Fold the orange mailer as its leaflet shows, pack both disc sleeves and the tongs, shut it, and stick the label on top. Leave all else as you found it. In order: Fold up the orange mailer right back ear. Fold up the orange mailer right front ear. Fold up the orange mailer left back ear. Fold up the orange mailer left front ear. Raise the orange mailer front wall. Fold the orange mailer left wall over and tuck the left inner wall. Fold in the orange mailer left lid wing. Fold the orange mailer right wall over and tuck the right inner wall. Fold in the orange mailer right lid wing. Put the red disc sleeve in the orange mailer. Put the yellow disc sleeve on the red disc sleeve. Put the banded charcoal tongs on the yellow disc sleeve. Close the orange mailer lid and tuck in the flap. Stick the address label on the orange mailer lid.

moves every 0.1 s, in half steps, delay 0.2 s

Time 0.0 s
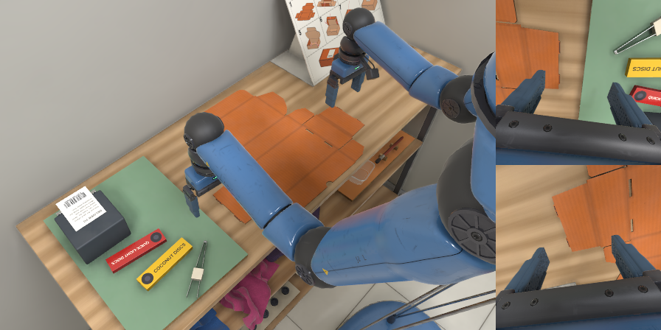C550 R563697481500600500422500438094e607640414 L475697390500600500422500438094e528649331

hold
R494498488502490501500 L509498502502510501500
R485494470503476500500 L522494507500526503500
R481492459503470500500 L530492511500534503500
R481492457504466501500 L531492512502536504500
R479492458504466501500 L533494510502536504500
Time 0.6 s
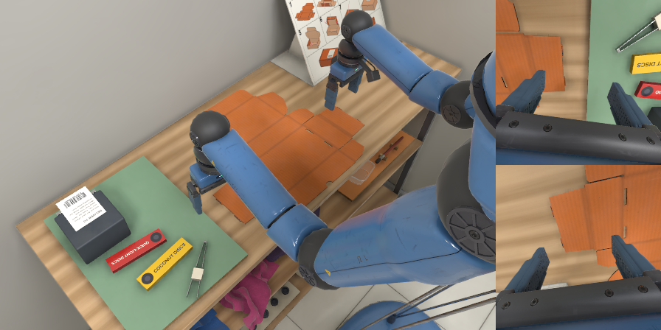C550 R560696475500600502432501427094e607642410 L479696392499600500413499451094e530650330

R478494457504466501500 L533494510502536504500
R478494457503466500500 L531492512502538504500
R479494458503468500500 L531492512502538504500
R479494458503466502500 L531494512502536501500
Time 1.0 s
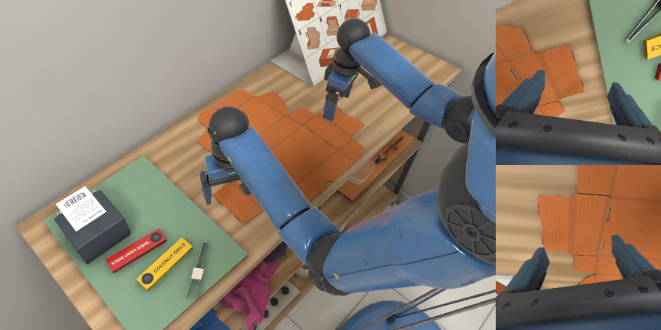C550 R555695466499600505454504411094e608645403 L487695394496600503403496478094e534651328

R478492457503466502500 L531492512502536501500
R478492457504466501500 L533492513502536504500
R478492457504466501500 L531494512502536504500
R481494457503468500500 L531494512502536504500
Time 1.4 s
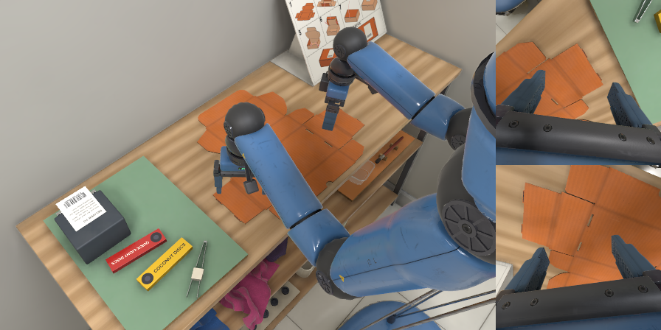C550 R550693457496600507478506403094e609648397 L494693397494600506400494506094e537652327

R479494458503468500500 L531492512502536504500
R484494469502476501500 L524494509502526501500
R493498487 L510498503500512500500
R498500499500498500500
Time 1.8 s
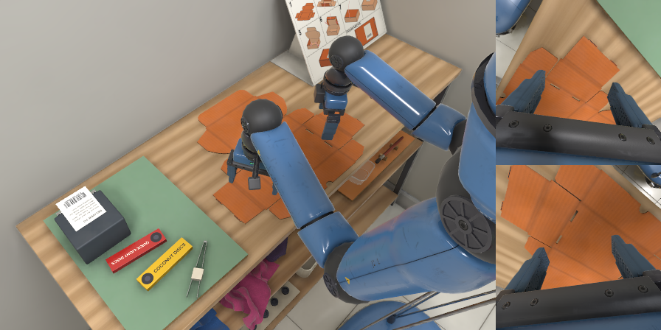C550 R545692448494599509501509400094e609649393 L500692399494599508405491531094e540653326

hold
hold
R501494498 L500494500
R501480498e500482500 L500480500e500482500
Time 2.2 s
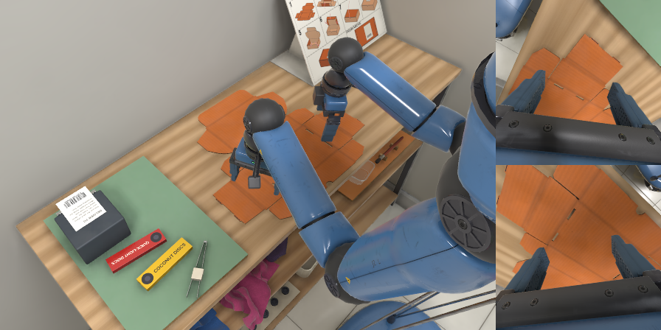C550 R545692448494599509502509400094e609649393 L500692399494599508406492532094e540653326

R500468500e500466500 L501468498e501466498
R500468500e500464500 L501468498e501464498
R501480498e501478498 L501480498e501478498
hold
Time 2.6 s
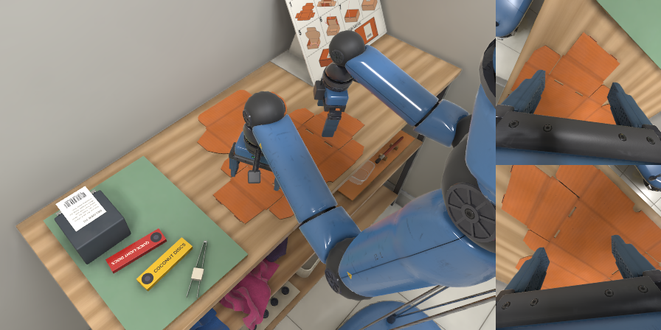C550 R545686448494599509502509400094e609644393 L500686399494599508406492532094e540647326

hold
hold
hold
hold
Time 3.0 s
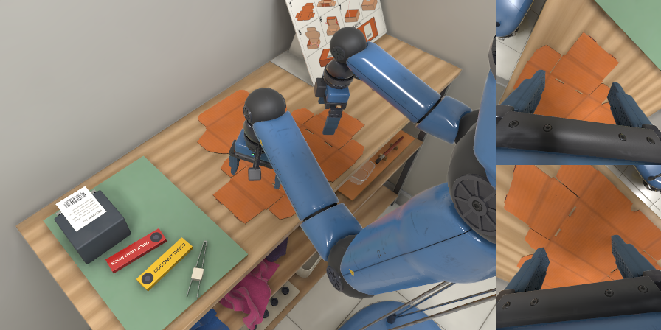C550 R545685448494599508502509400094e609643393 L500685399494599508406492532094e540646326

B501497502
B504487508
B510472516
B515459524
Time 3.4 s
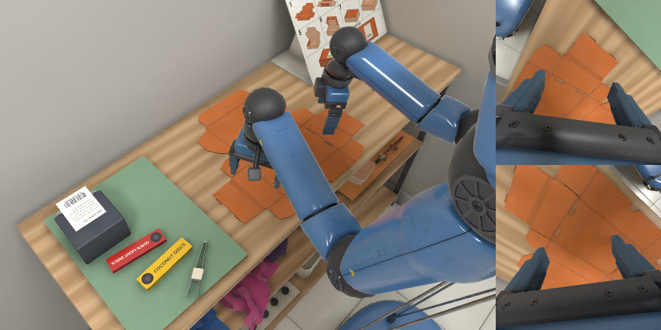C550 R545685448494599509503509400094e610643395 L500685399494599508405492531094e541646327

B518451528
B518449529
B517452527
B514462523
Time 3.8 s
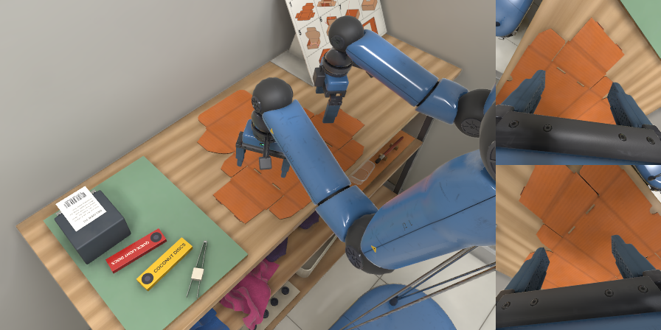C550 R546685463493599508511509401094e615643413 L506685410493599507403491523094e552646340

L495500491 B509475516
B503491508
hold
hold
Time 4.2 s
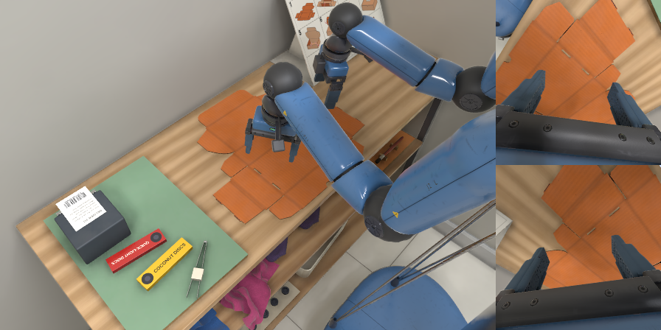C550 R546686471493599507516508402094e617643425 L508685417493600507402491518094e558646349

hold
hold
hold
hold
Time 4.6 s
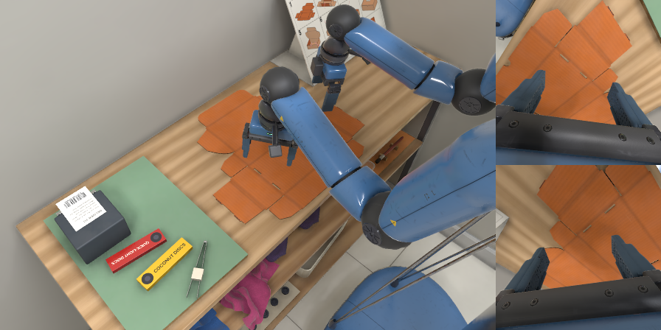C550 R545685468493599508516509402094e616643424 L507685414493599507402492518094e557646348

hold
hold
hold
R510528513495476493474 L468528495495524493474
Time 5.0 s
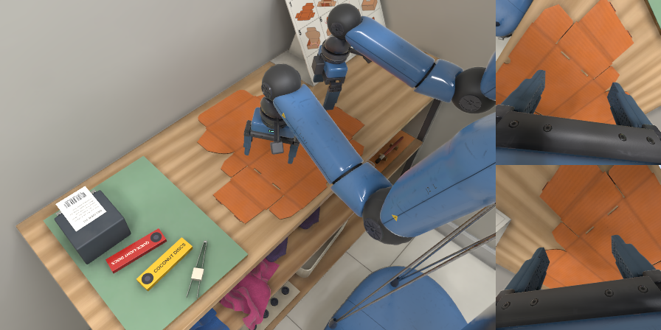C550 R546685470493599507516509402094e616643424 L508685415493599507402492518094e558646348

R522558530489452489500 L438558494489548489500
R525570540487444487500 L427570496487556487500
R523568539487446487500 L427568496487556487500
R521564532489450489500 L432564492490550490500
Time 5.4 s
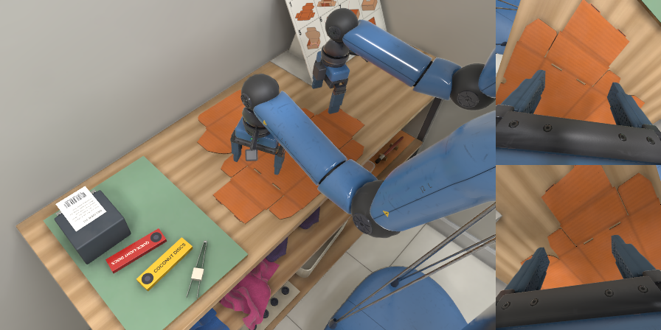C550 R549696474499600499544500410080e615641428 L497696414501600501411501546080e549643354

R519562525492458491500 L445562492492540491500
R514558514494474495500 L468558492495524496500
R509550505498488499500 L487550497497512500500
R503536502 L498538499
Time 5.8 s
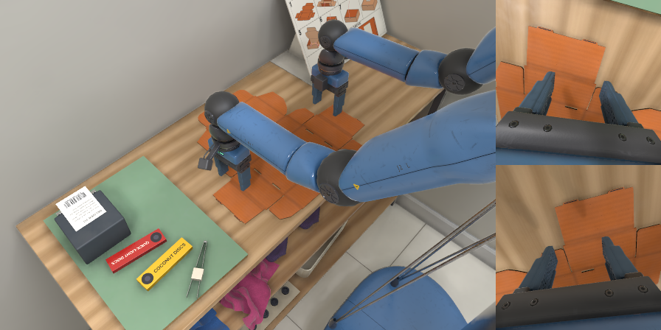C550 R553710480507599492569489428068e610637435 L485710413508599493429511570068e537635362

R500524500 L502522501502500501500
R500516500 L502514501
R500510500 L500510500
R500506500
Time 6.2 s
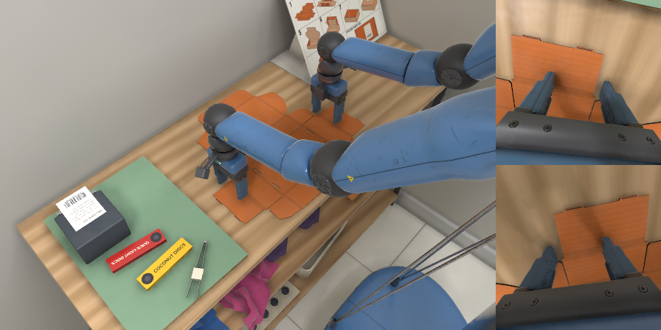C550 R554716480507599493570490429067e609636436 L485716413508599493430511571068e535633364

L499506502
hold
L500506500
hold
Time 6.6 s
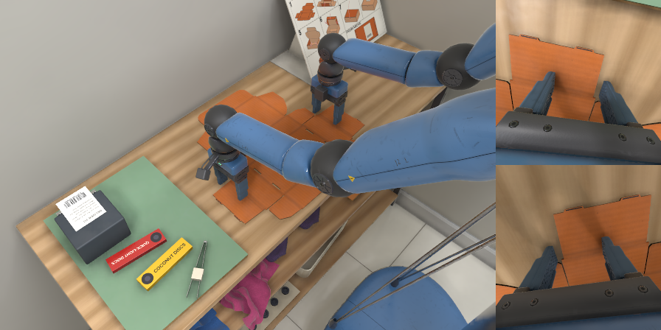C550 R554716480506600494570491429068e609636436 L485716413507600493430510571067e535633364

R500502500 L499502502
R500498500 L499498504
R500496497 L503498505
R499498494498502499500 L508498503
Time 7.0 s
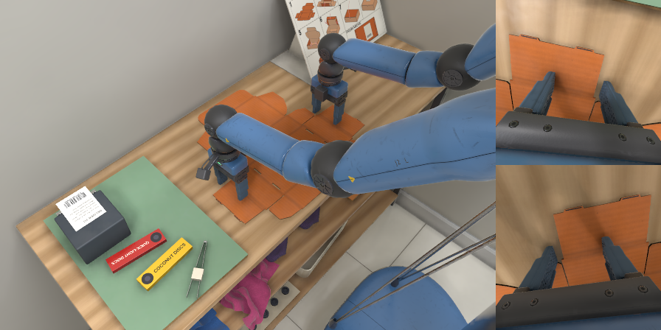C550 R554716480507600493570491429068e609636436 L485716413507600493430510571068e535633364

R501498493 L508498499
R505498491 L510498497
R514498488500498500500 L520498491
R524500486 L531500484
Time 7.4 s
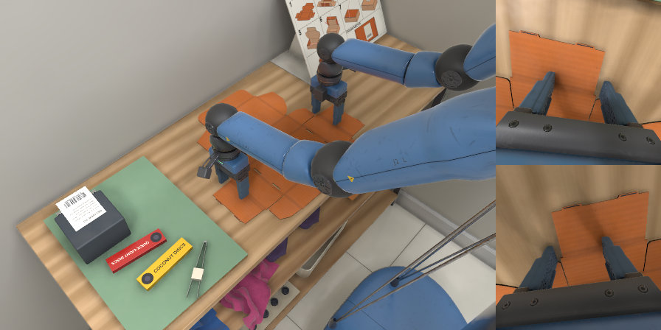C550 R554716479507599493569490429068e610637435 L486716413507599493430510571068e536634364

R534500483500498500500 L539500477500498500500
R539498480500498500500 L544500474
R536500480500498500500 L541500474500498500500
R530500485500498500500 L533500480
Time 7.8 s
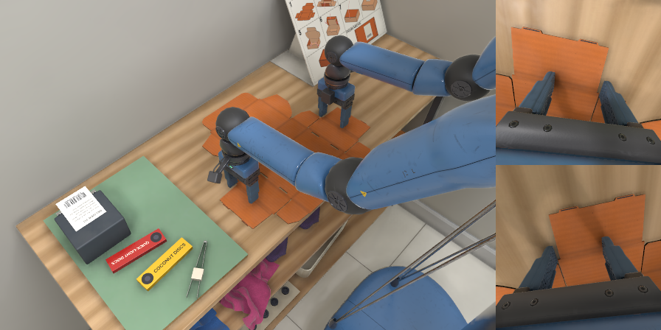C550 R560716475507599493571490430068e617642430 L494716409507599493430510570068e544640357

R516500492 L519500489498498499500
R504498501 L502498497
R499488504 L494486501
R496478505500502500500 L502478504502500501500
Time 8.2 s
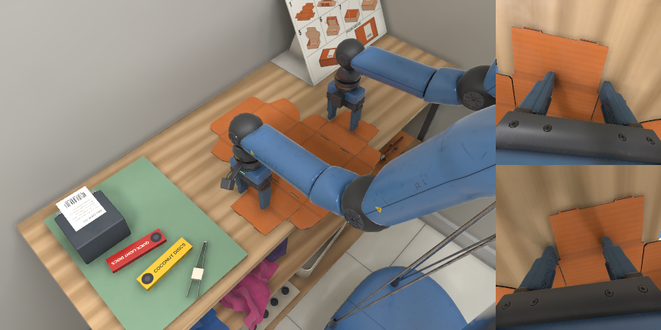C550 R565716473507600493571490430068e621644427 L499716406508599493429511569068e548643353

R491476508500518500500 L538484523505500504500
R486480512500538500500 L576494540508500509500
R483488509501550498500 L589500545510500510500
R479496504503558500500 L586504545508500509500
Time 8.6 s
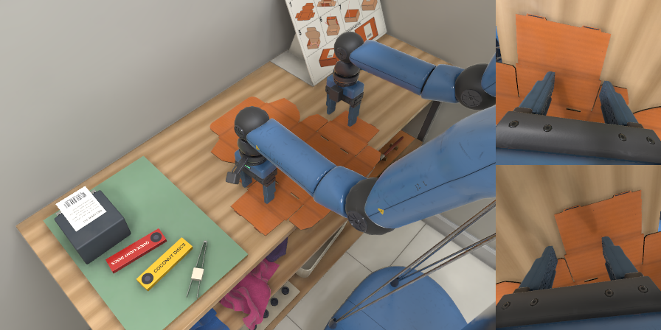C550 R562711475506599492560490421068e619643429 L507713410504600496428506570068e554645351

R477500500502560501500 L573510540
R476500499500560500500 L555518531
R474498500500560500500 L530522516501500498500
R477498500502560501500 L508520506
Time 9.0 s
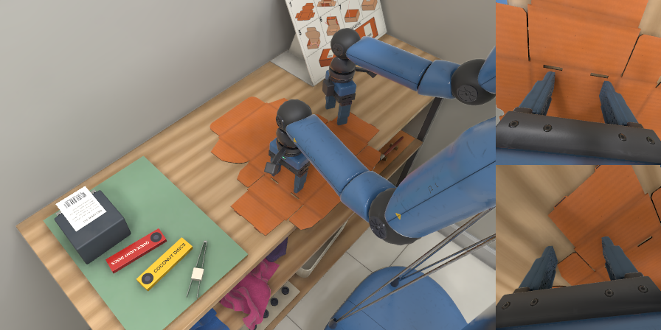C550 R558711476502600491519491402068e617641430 L523715419500600499428500570068e561647349

R478498498503560500500 L500514500
R477500500503560500500 L500510497
R476500501502560501500
R475500503500560500500
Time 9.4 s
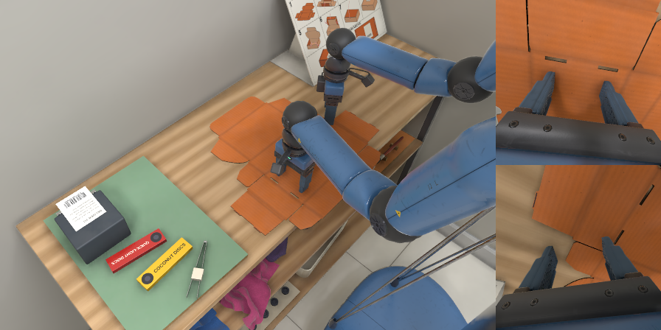C550 R553710476499600493473493404068e615640431 L524717420500600500428500570068e561646350

R476500501500560500500
R479500501502556501500
R487500500502534501500
hold
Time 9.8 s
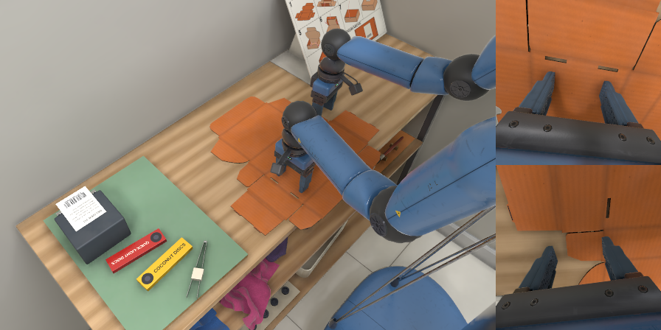C550 R548710476495600495434493425068e613640431 L524717420500600500428500570068e561646350

hold
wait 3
R500500503
hold
hold
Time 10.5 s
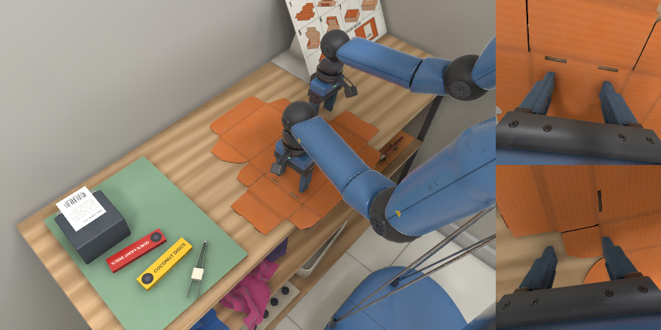C550 R547710476495600495431493428068e613640431 L524717420500600500428500570068e561646350

R499502502
hold
R497502500
R494512498 L500512497
R492524497498500499500
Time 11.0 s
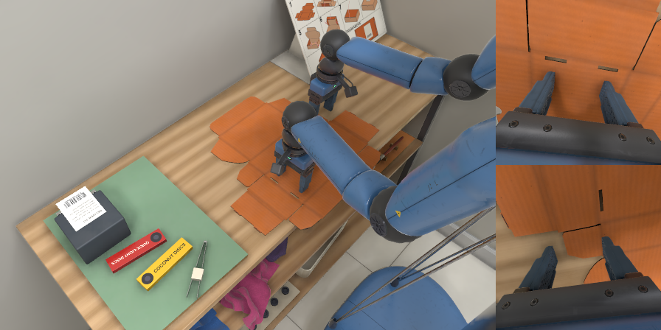C550 R547711476495600495431493428068e613639431 L524717420500600500428500570068e561646350

R490528497
R490526497
R491518495
R491506493
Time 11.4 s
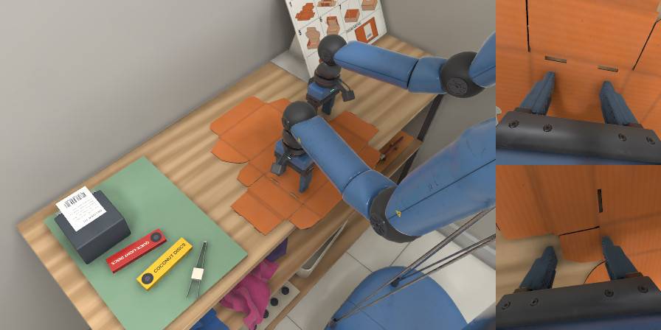C550 R546716476495600495431493428068e610638433 L524717420500600500428500570068e561646350

R489504491
R491502493
R492500494
R494496495
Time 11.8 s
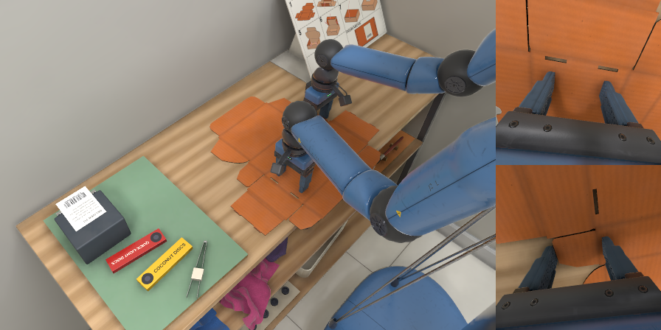C550 R544717474496600495430494428069e609638432 L524717420500600500428500570068e561646350

R494488495
R495478493
R490468490
R485462483
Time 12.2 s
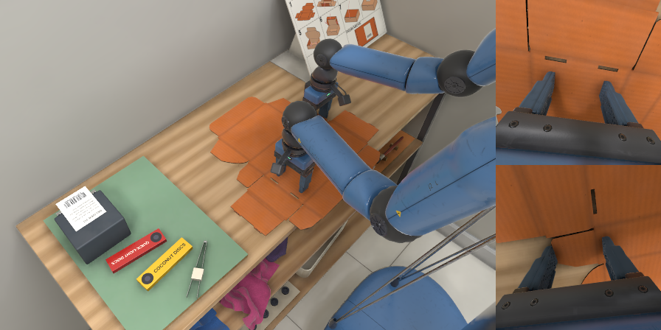C550 R544715474496600495431494428069e610638432 L524717420500600500428500569068e561646350

R477458474
R467460464
R454476448
R446498439
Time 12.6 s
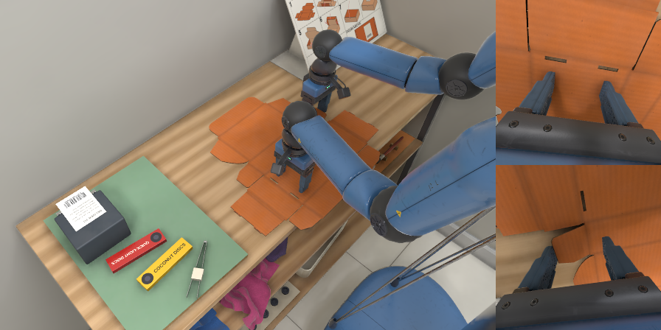C550 R541706471496600496431494428069e609638430 L524717420500600500428500569068e561646350

R446528439
R452556444 L499514502
R469576462
R485582483
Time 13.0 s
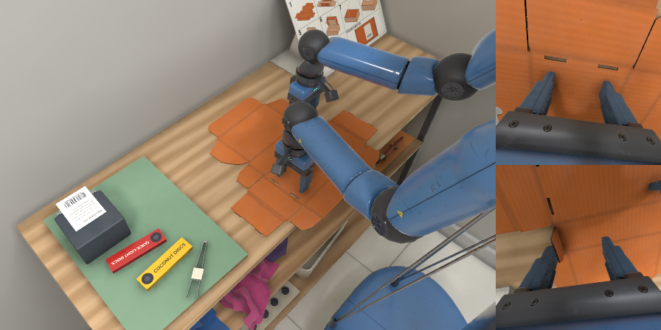C550 R529702459496600497431495428066e601634427 L524717419500600501428499569067e561646350

R491558495
R494528498
R499508494
R502492494
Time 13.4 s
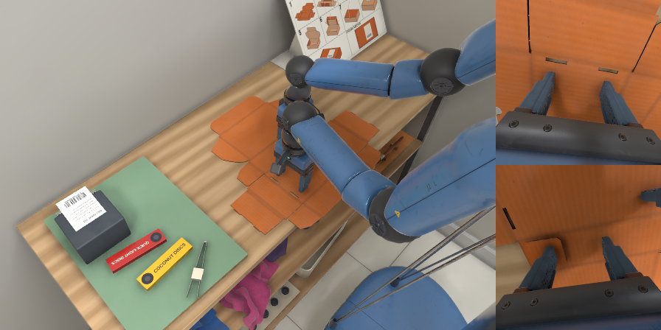C550 R525714455496600495430494428068e597632427 L524717420500600500428500570068e561646350

R523470487
R548452482
R572450480
R588458485
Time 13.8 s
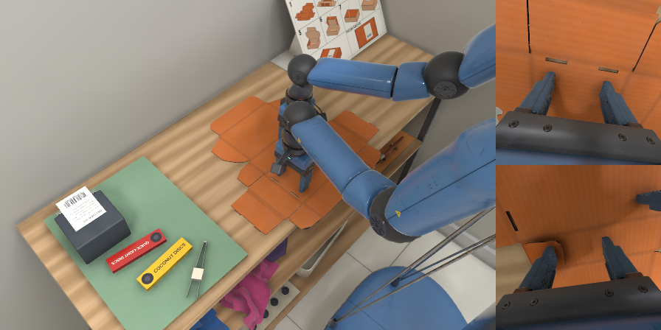C550 R529710453495600495431493428068e606638424 L524717420500600500428500570068e561646350

R598468489
R603474489500500497500
R601492488
R600518487
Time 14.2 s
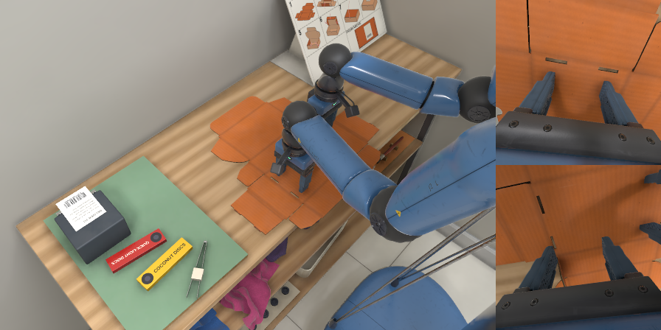C550 R548701449495600495431493428068e625647416 L524717420500600500428500570068e561646350

R596538484
R592550486
R574556487
R543556491
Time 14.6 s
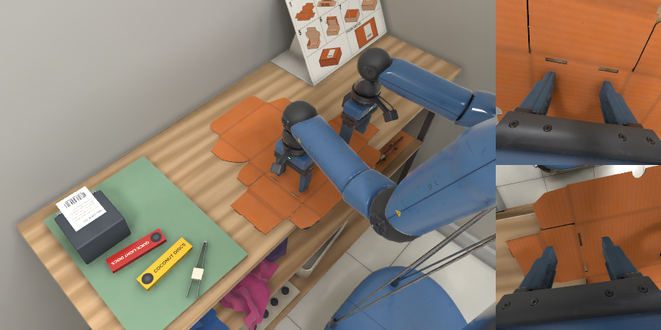C550 R570706445495600495431493428068e644650407 L524717420500600500428500570068e561646350

R519542495
R506520499
hold
hold
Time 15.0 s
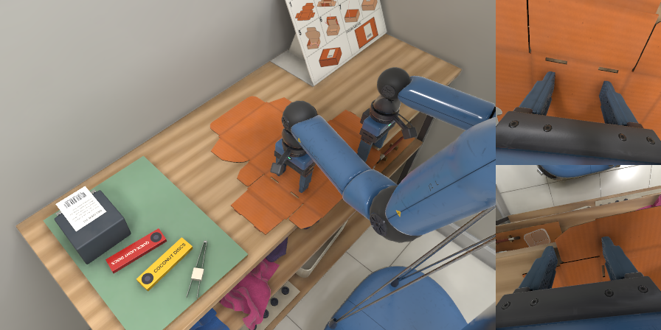C550 R579716443496600495431493428068e649650404 L524717420500600500428500570068e561646350

hold
R495504503500498500500
R492506504
R490504500500498500500
R490504497
